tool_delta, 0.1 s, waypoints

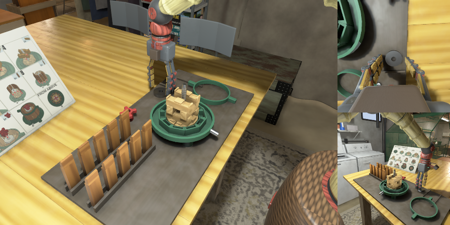R -19 507 793, 0 100 0, -84 0 54, 72. Camera 558, 1 63 78, 100 -2 0

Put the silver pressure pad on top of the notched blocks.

R500500504500499500500
